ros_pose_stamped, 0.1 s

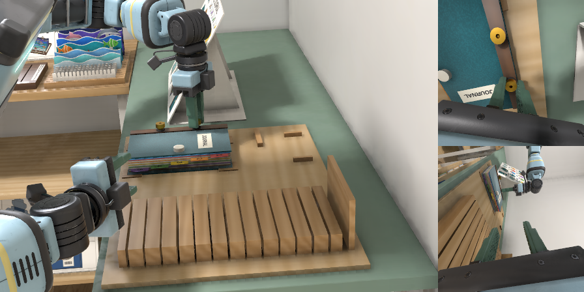R 335 -125 144, 36 93 -8, -8 12 99, 45. L 457 316 65, 0 -1 -100, 45 90 0, 20. Base. Camera 446 -1199 628, 4 92 -38, 100 -6 -5
right_pose: {position: {x: 0.3347, y: -0.1251, z: 0.1443}, orientation: {x: 0.094, y: 0.730, z: 0.657, w: 0.165}}
right_gripper: {position: 0.0454}
left_pose: {position: {x: 0.4573, y: 0.3164, z: 0.0645}, orientation: {x: 0.229, y: 0.973, z: -0.003, w: 0.002}}
left_gripper: {position: 0.0199}
base: {forward: 0.0000, left: 0.0000, turn_left: 0.000}

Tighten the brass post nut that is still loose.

left_pose: {position: {x: 0.4573, y: 0.3164, z: 0.0655}, orientation: {x: 0.454, y: 0.891, z: -0.003, w: 0.003}}
left_gripper: {position: 0.0002}
base: {forward: 0.0000, left: -0.0001, turn_left: 0.000}
